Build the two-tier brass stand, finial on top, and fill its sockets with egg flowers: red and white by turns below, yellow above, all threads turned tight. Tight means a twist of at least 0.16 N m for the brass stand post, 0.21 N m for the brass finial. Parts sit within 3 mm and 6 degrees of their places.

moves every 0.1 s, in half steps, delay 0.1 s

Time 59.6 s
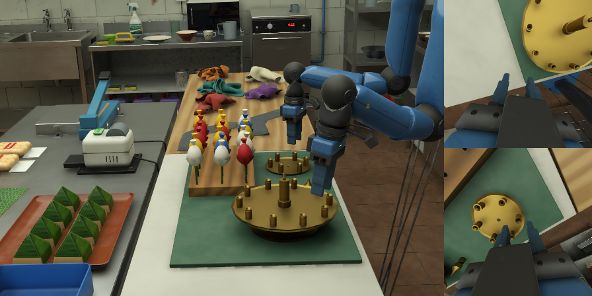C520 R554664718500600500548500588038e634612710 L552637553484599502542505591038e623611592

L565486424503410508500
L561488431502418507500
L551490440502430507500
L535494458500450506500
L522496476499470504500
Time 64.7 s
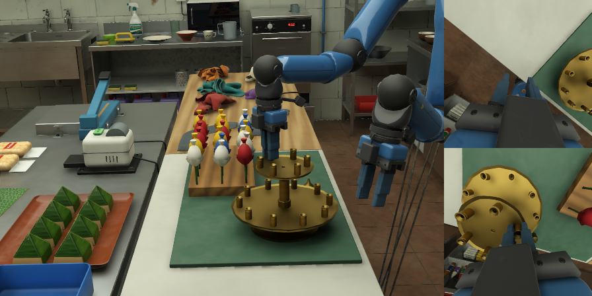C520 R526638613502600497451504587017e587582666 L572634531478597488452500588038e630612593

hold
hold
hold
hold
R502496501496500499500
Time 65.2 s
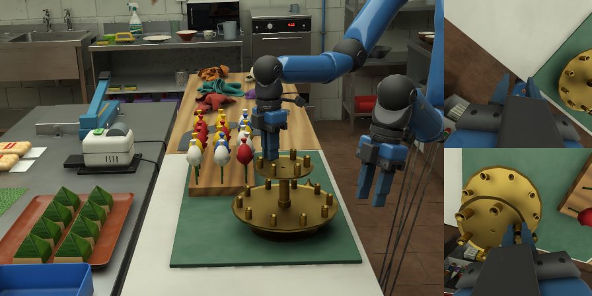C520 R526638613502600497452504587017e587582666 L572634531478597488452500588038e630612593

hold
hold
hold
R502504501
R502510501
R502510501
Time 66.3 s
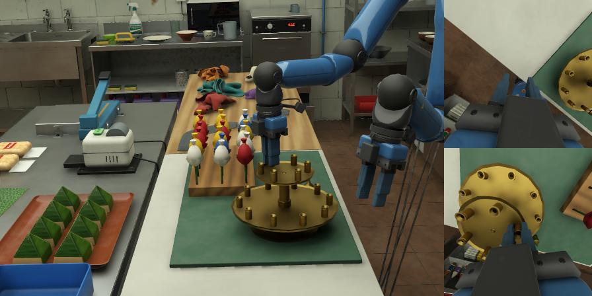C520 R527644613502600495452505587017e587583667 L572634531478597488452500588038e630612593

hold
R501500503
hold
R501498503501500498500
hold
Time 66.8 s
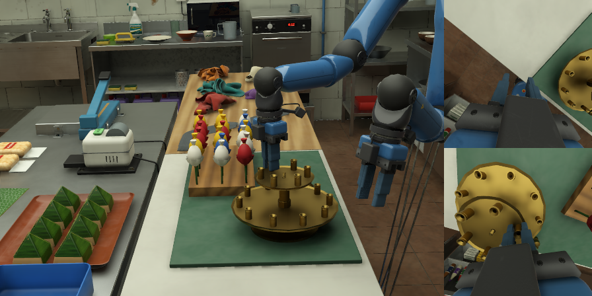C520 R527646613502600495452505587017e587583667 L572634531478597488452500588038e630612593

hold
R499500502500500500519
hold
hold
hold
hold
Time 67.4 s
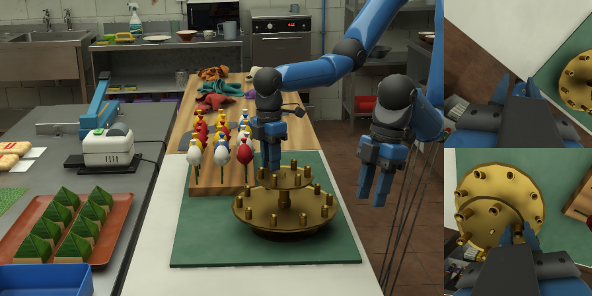C520 R527646613503600496452505587033e587582666 L572634531478597488452500588038e630612593

hold
R503496499
R506474502503496497500
R513454511508488495516
R527452530507466498500
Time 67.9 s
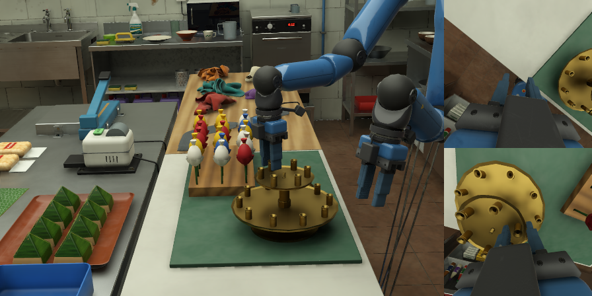C520 R527644614504600497451505587035e587582666 L572634531478597488452500588038e630612593

R545464549506442502500
R559492563502424507500
R567518571498410510500
R570538570497404507500
R566550564497402503500
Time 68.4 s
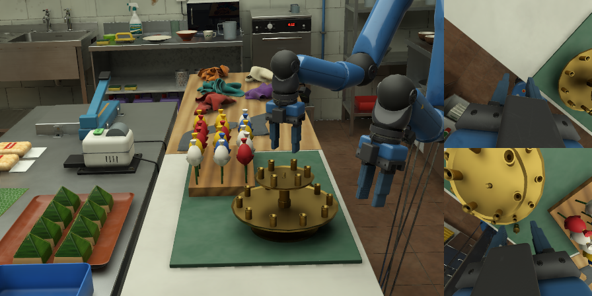C520 R539638627499600501411499546051e600597676 L572634531478597488452500588038e630612593

R558562556501402498500
R552570550503406497500
R540574537503424497500
R527570525503448497500
R514552514503474499500
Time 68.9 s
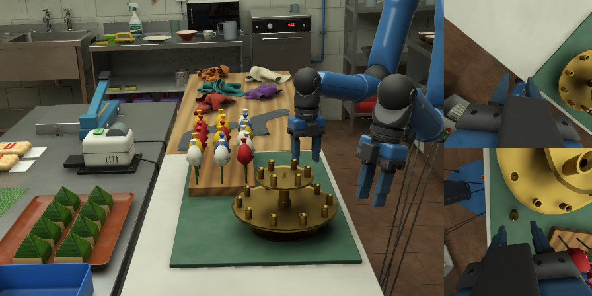C520 R554655641499600499407499463051e616608691 L572634531478597488452500588038e630612593

R507534505500492500500
R500516500
R500504500500500500500
hold
hold
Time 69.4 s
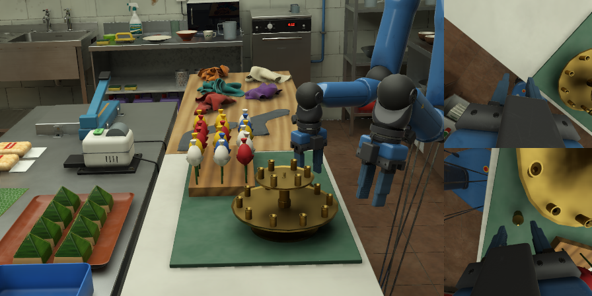C520 R556663643500600500412500452051e618609693 L572634531478597488452500588038e630612593

R500520500
R501540498
R501554498
R500556500
R500550500
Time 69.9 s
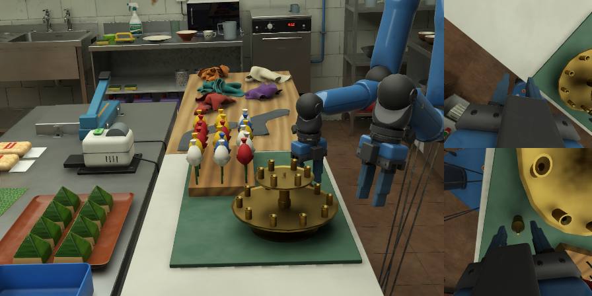C520 R556673643500600500412500452051e618608692 L572634531478597488452500588038e630612593

R500538500500500500460
R500520500500500500460
R500506500499500502460
R500500500499500502460
R502500501500500500470
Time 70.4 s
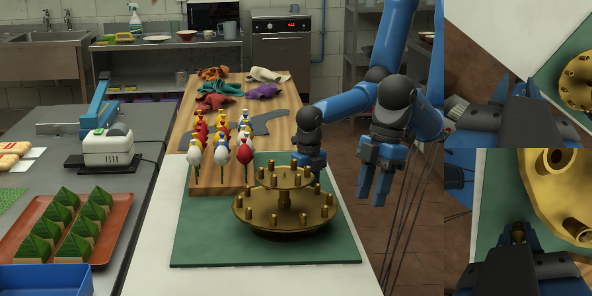C520 R556680643500600500412500452029e617608692 L572634531478597488452500588038e630612593

hold
hold
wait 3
R500478500
R501452498499498502500
R495428492499490504500
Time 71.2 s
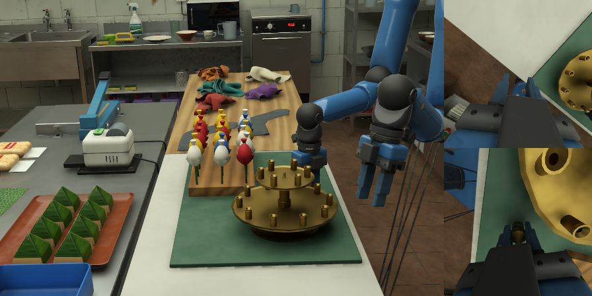C520 R556676643500600500412500452029e618608692 L572634531478597488452500588038e630612593

R489412483500478504500
R482408469501462509500
R475414458500448511500
R471416452499442513500
R470416450498440512500
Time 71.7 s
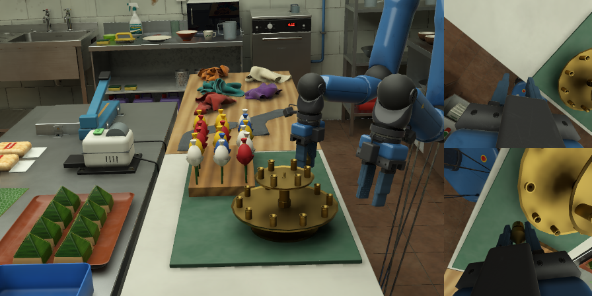C520 R552653635492600498433493426029e616607689 L572634531478597488452500588038e630612593

R471418446498436512500
R470424444496434509500
R467436434499428504500
R465452424503420499500
R464476422509418493500
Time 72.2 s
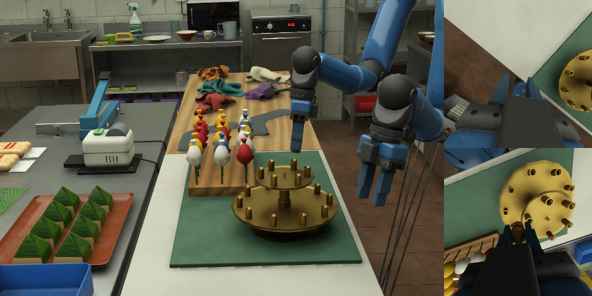C520 R542633617490599489501489401029e603598675 L572633531478597488452500588038e630612593

R464496422514420491500
R466510431516432493500
R473518447514446497500
R485524471509468499500
R495526490502488501500
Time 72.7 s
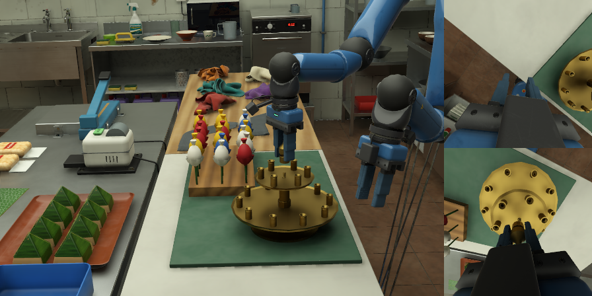C520 R534635601500600500552500415029e591580660 L572634531478597488452500588038e630612593

R500518500
R501508503
hold
hold
hold
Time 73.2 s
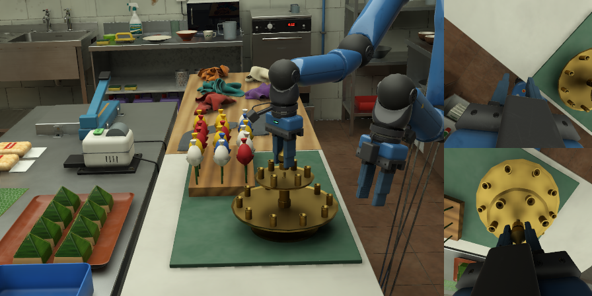C520 R534638600500600500554500416029e590578658 L572634531478597488452500588038e630612593

hold
R500506500
R500512500
R500510500
R500508500498500499500
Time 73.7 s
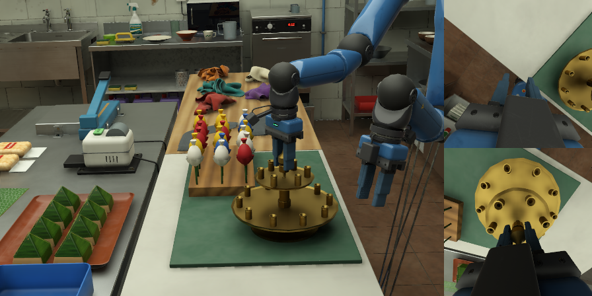C520 R534640600500600500554500416029e589578658 L572634531478597488452500588038e630612593

R500510500
R502512501
R500512500
R500510500
R500504500
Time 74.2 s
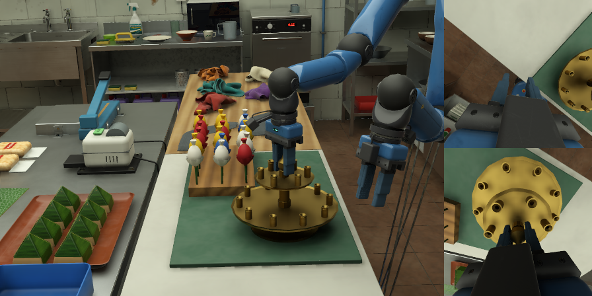C520 R534644600500600499554499416029e589578658 L572634531478597488452500588038e630612593

R500502500
hold
hold
R500502500500550500500
R500502500500598500500
R500502500500616500500
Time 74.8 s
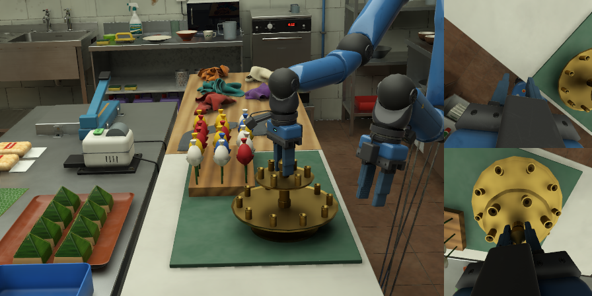C520 R534644600500600499531499405029e589577658 L572634531478597488452500588038e630612593

R498502499500618500500
R498502499500620500500
R499502502500620500500
R499502502500620500500
R498502499500618500500
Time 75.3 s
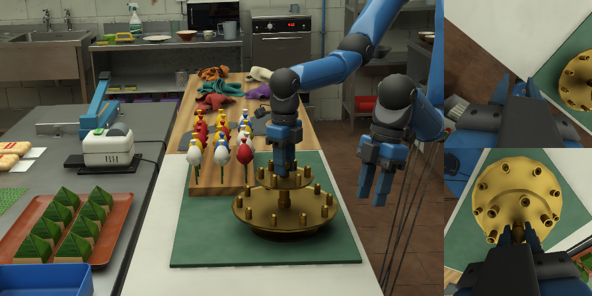C520 R534644600499600500428499430029e589578658 L572634531478597488452500588038e630612593

R500502500500618500500
R499502502500618500500
R499502502500618500500
R499502502500618500500
R499502502500618500500
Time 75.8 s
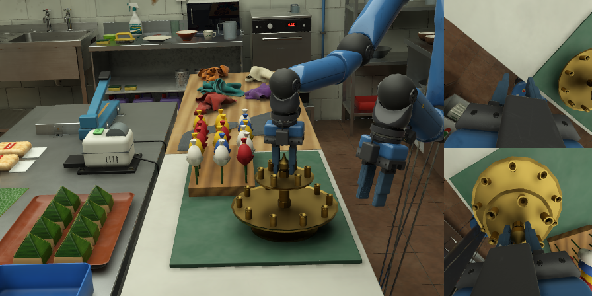C520 R534644600499600501410499544029e589577657 L572634531478597488452500588038e630612593

R499502502500618500500
R499502502500618500500
R500502500500618500500
R500502500500618500500
R500502500500618500500
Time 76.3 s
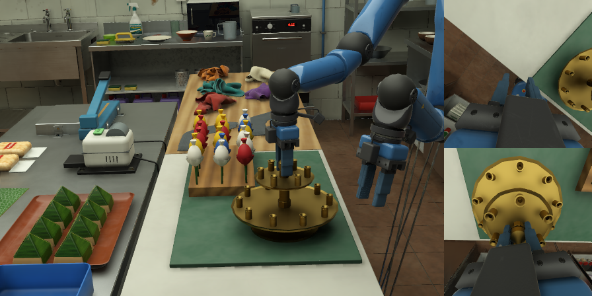C520 R534644600500600501490499599029e589577657 L572634531478597488452500588038e630612593

R500502500500618500500
R500502500500618500500
R500502500500618500500
R500502500500618500500
R500502500500618500500
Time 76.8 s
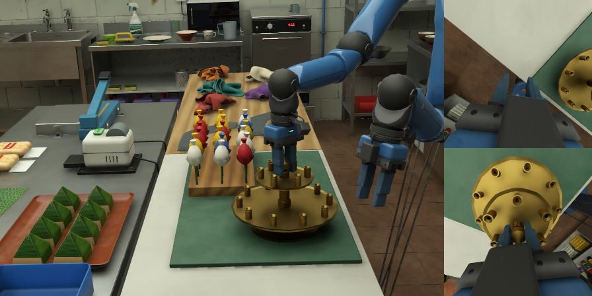C520 R534644600501600500585499552029e589576657 L572634531478597488452500588038e630612593

R500502500500618500500
R500502500500618500500
R500504500500610500511
R500504500500568500500
R500504500500524500500
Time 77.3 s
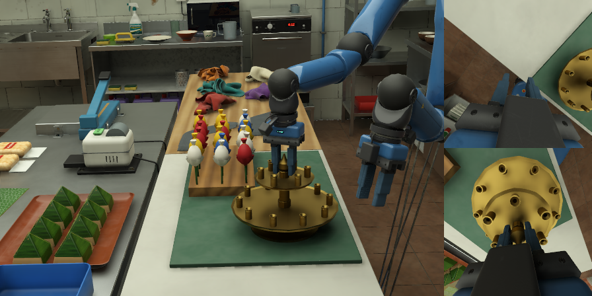C520 R534644600501600499588499452029e589577657 L572634531478597488452500588038e630612593

hold
hold
R500498500
hold
hold
hold
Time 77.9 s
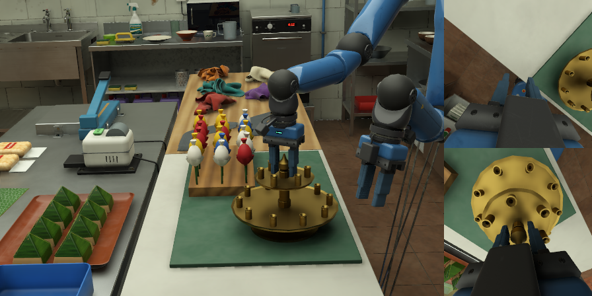C520 R534645600501600499586499448040e589577657 L572634531478597488452500588038e630612593

hold
R500500500502450501500
R500500500501400503500
R500498500499384502500
R502498501500384500500
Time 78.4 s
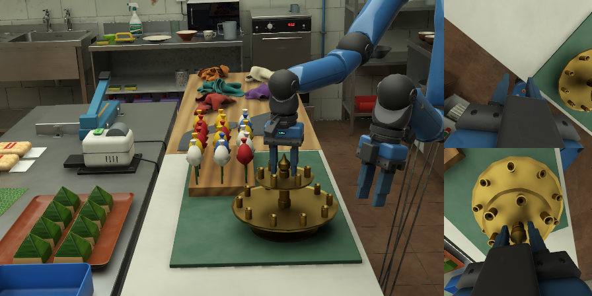C520 R534645600500600500599500483040e589577657 L572634531478597488452500588038e630612593

R500500500500382500500
R500500500500382500500
R500500500500382500500
R500500500500382500500
R500500500500382500500
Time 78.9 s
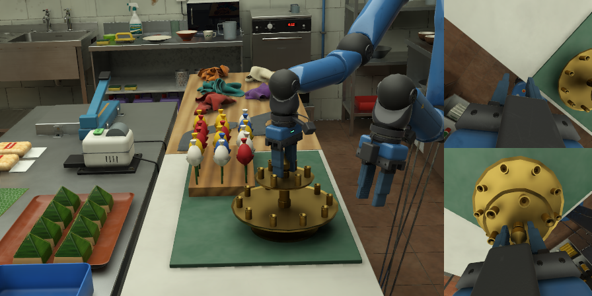C520 R534644600500600500558500581040e589577657 L572634531478597488452500588038e630612593

R499498502500384500500
R501498503502382501500
R502500501502382501500
R501500498500382500500
R500498500500382500500
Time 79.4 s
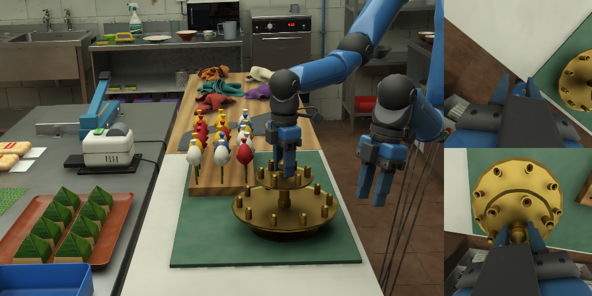C520 R534645600500600500452500588040e589577657 L572634531478597488452500588038e630612593

R499500502500384500500
R500500500500382500500
R500498500500382500500
R502500501500382500500
R502500501500382500500
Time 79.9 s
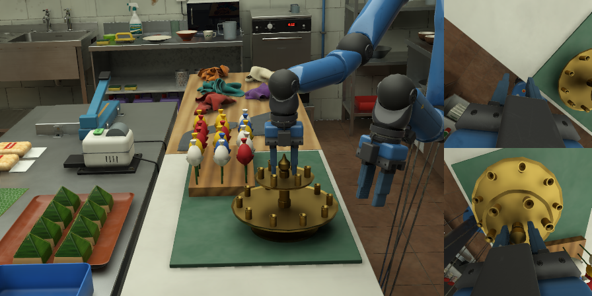C520 R534644600500600500400500495040e589577657 L572634531478597488452500588038e630612593

R500500500502384501500
R500498500500382500500
R500498500500382500500
R500500500500382500500
R500500500500382500500
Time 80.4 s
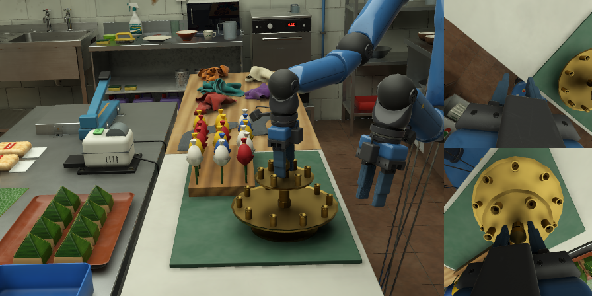C520 R534644600500600500461500408040e589577657 L572634531478597488452500588038e630612593

R500500500500382500500
R500500500500392500460
R500498500500432500500
hold
hold
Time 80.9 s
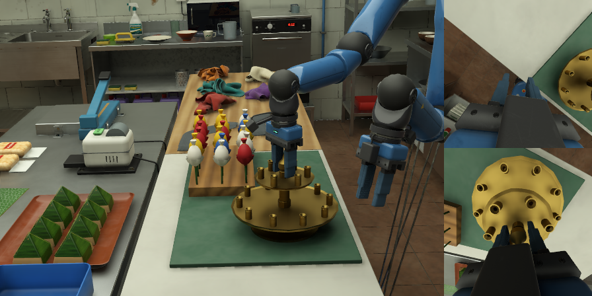C520 R534644600500600501553500415040e589576657 L572634531478597488452500588038e630612593

hold
hold
R502500501500508500500
R502500501500550500500
R500500500500594500500
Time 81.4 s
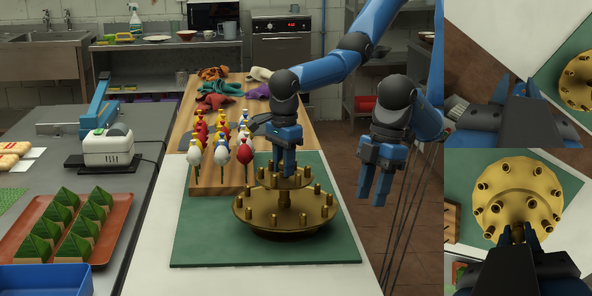C520 R534644600500600500552500415029e589577657 L572634531478597488452500588038e630612593

R500500500500612500500
R502500501499616502500
R500500500499618502500
R500500500500618500500
R501500498500618500500
